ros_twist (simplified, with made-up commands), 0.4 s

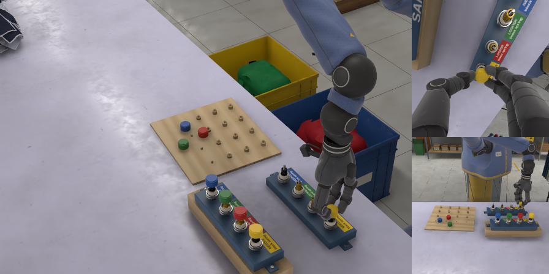R 701 -371 993, 0 1 -100, -95 31 0, 17, tips 0 -20 176, 15 19 178, -15 19 178. Base. Camera 1848 -162 2124, -71 -32 -62, -38 92 -4

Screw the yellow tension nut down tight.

twist: {linear: {x: -0.002, y: -0.003, z: 0.000}, angular: {x: -0.01, y: 0.02, z: -1.80}}
gripper: {position: 0.002}
thumb: {thumb_x: 0.000, thumb_y: 0.000, thumb_z: 0.000}
index: {index_x: 0.000, index_y: 0.000, index_z: 0.000}
middle: {middle_x: 0.000, middle_y: 0.000, middle_z: 0.000}
cmd_vel: {linear: {x: 0.000, y: 0.000}, angular: {z: 0.000}}
